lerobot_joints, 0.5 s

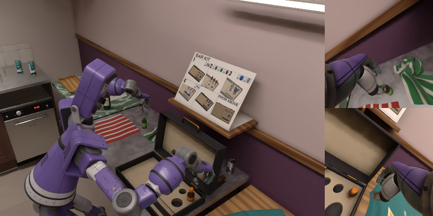R joints 88 75 -43 101 79 -72 11, 528 -378 189, 0 0 -100, 98 20 0, 29, tips 15 25 124, 21 69 126, 4 69 125, -12 69 122. L joints 118 78 -81 115 60 -81 67, 509 378 177, 2 -1 -100, -88 -48 -1, 38, tips 15 -21 124, 21 -74 126, 4 -73 125, -12 -74 122. Torso joints 411. Base. Camera 31 -1184 1077, 32 82 -48, 93 -36 0
{"right_j1.pos": 87.9, "right_j2.pos": 75.4, "right_j3.pos": -43.1, "right_j4.pos": 101.2, "right_j5.pos": 79.5, "right_j6.pos": -72.5, "right_j7.pos": 10.6, "right_grip.pos": 30, "right_thumb_x.pos": 14.8, "right_thumb_y.pos": 25.2, "right_thumb_z.pos": 124.4, "right_index_x.pos": 20.6, "right_index_y.pos": 68.9, "right_index_z.pos": 125.7, "right_middle_x.pos": 4.0, "right_middle_y.pos": 68.7, "right_middle_z.pos": 124.9, "right_ring_x.pos": -12.5, "right_ring_y.pos": 68.7, "right_ring_z.pos": 121.9, "left_j1.pos": 117.9, "left_j2.pos": 78.2, "left_j3.pos": -81.1, "left_j4.pos": 115.2, "left_j5.pos": 59.9, "left_j6.pos": -81.4, "left_j7.pos": 66.8, "left_grip.pos": 39, "left_thumb_x.pos": 14.7, "left_thumb_y.pos": -20.6, "left_thumb_z.pos": 124.2, "left_index_x.pos": 20.9, "left_index_y.pos": -73.5, "left_index_z.pos": 125.6, "left_middle_x.pos": 4.1, "left_middle_y.pos": -73.0, "left_middle_z.pos": 124.8, "left_ring_x.pos": -12.4, "left_ring_y.pos": -73.7, "left_ring_z.pos": 121.7, "t1.pos": 410.9, "forward.pos": 0.0, "left.pos": 0.0, "turn_left.pos": 0.0}

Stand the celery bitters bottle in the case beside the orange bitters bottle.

{"right_j1.pos": 87.9, "right_j2.pos": 75.4, "right_j3.pos": -43.0, "right_j4.pos": 101.2, "right_j5.pos": 79.5, "right_j6.pos": -72.6, "right_j7.pos": 10.5, "right_grip.pos": 29, "right_thumb_x.pos": 14.8, "right_thumb_y.pos": 25.3, "right_thumb_z.pos": 124.4, "right_index_x.pos": 20.8, "right_index_y.pos": 69.2, "right_index_z.pos": 125.0, "right_middle_x.pos": 4.1, "right_middle_y.pos": 67.9, "right_middle_z.pos": 124.9, "right_ring_x.pos": -12.4, "right_ring_y.pos": 68.8, "right_ring_z.pos": 121.9, "left_j1.pos": 114.6, "left_j2.pos": 76.9, "left_j3.pos": -83.2, "left_j4.pos": 109.7, "left_j5.pos": 55.6, "left_j6.pos": -81.3, "left_j7.pos": 71.7, "left_grip.pos": 40, "left_thumb_x.pos": 14.7, "left_thumb_y.pos": -20.3, "left_thumb_z.pos": 124.2, "left_index_x.pos": 20.9, "left_index_y.pos": -73.7, "left_index_z.pos": 125.6, "left_middle_x.pos": 4.1, "left_middle_y.pos": -72.9, "left_middle_z.pos": 125.3, "left_ring_x.pos": -12.4, "left_ring_y.pos": -73.6, "left_ring_z.pos": 121.7, "t1.pos": 410.8, "forward.pos": -0.2, "left.pos": 0.0, "turn_left.pos": 0.0}
